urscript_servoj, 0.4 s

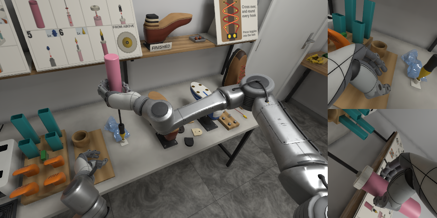R joints 88 47 -89 114 -13 -55 19, 709 26 345, 99 -10 2, 10 99 0, 40, tips 14 20 134, 25 76 135, 7 76 136, -11 76 131. L joints 25 44 -46 126 1 -70 121, 624 143 63, 42 -62 -66, -82 -57 0, 30, tips 15 -28 134, 25 -74 135, 7 -74 135, -11 -44 72. Torso joints 627. Base. Camera 176 118 713, 64 -37 -67, -44 -89 7
servoj([1.5311, 0.8190, -1.5462, 1.9963, -0.2196, -0.9657, 0.3394]) # right
rq_move(158) # right
set_thumb([0.014, 0.020, 0.134]) # right
set_index([0.025, 0.076, 0.135]) # right
set_middle([0.007, 0.076, 0.136]) # right
set_ring([-0.011, 0.076, 0.131]) # right
servoj([0.4367, 0.7676, -0.7994, 2.2022, 0.0257, -1.2151, 2.1159]) # left
rq_move(182) # left
set_thumb([0.015, -0.028, 0.134]) # left
set_index([0.025, -0.074, 0.135]) # left
set_middle([0.007, -0.074, 0.135]) # left
set_ring([-0.011, -0.044, 0.072]) # left
set_torso([0.627])
set_base([0.000, 0.000, 0.0000])

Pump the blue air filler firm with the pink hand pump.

servoj([1.4495, 0.7862, -1.5737, 1.9658, -0.3330, -0.9757, 0.3765]) # right
rq_move(194) # right
set_thumb([0.015, 0.053, 0.124]) # right
set_index([0.023, 0.058, 0.131]) # right
set_middle([0.006, 0.066, 0.133]) # right
set_ring([-0.011, 0.070, 0.129]) # right
servoj([0.4390, 0.7684, -0.7986, 2.2044, 0.0284, -1.2181, 2.1156]) # left
set_ring([-0.011, -0.044, 0.071]) # left
set_torso([0.625])
set_base([0.000, 0.000, -0.0002])
